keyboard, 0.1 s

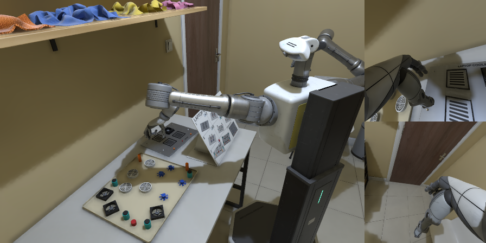R 783 457 1490, 0 100 0, -46 0 89, 104, tips 9 -10 133, 25 112 135, 7 113 135, -11 113 131. L -193 737 1133, 0 100 0, 100 0 1, 70, tips 12 -8 134, 26 -93 136, 7 -94 135, -11 -44 71. Base. Camera 819, -2 49 87, 100 5 0

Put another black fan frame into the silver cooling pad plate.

L> a8 s21 q6
